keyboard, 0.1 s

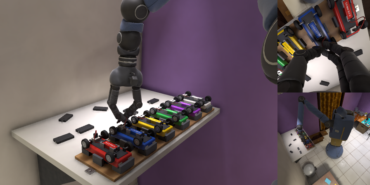R -42 334 759, -5 100 -7, -95 -7 -30, 0, tips 0 -6 174, 15 3 174, -15 3 175. Base. Camera 1231, 1 31 95, 100 -3 0

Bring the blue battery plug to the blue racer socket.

> d1 f4 s1 thumb 0 -5 2 index 0 3 1 middle 0 3 1
